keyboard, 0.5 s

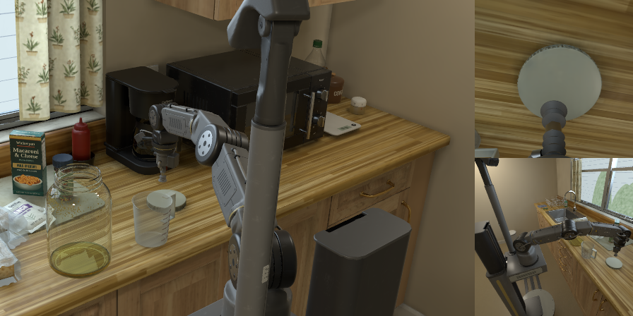R -147 898 1772, -1 100 1, 37 -1 93, 40. Base. Camera 973, 3 42 91, 100 -7 0

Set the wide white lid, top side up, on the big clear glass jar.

> f11 k1 l1
